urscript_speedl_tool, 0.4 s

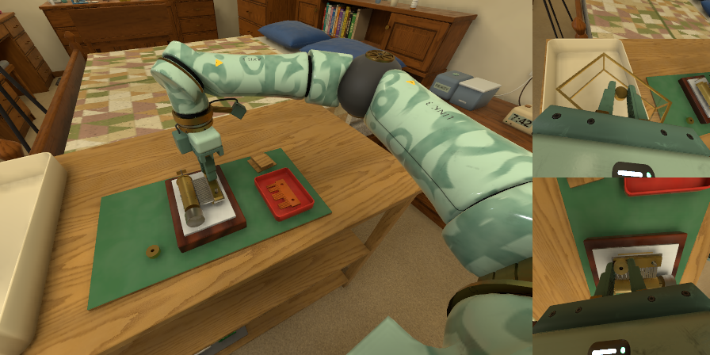R -131 337 356, 0 100 0, 57 0 -82, 23. L -522 230 155, -7 57 82, 100 0 8, 21. Base. Head -31 45. Camera 1224, 0 71 71, 100 0 0

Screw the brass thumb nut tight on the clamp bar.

speedl(in_tool([0.000, 0.000, 0.000, 0.00, 0.00, -0.15]), a=5) # right
rq_move(225) # right
speedl(in_tool([0.000, 0.000, 0.000, 0.00, 0.00, 0.00]), a=5) # left
rq_move(255) # left
set_base([0.000, 0.000, 0.000])
set_head([0.00, 0.00])
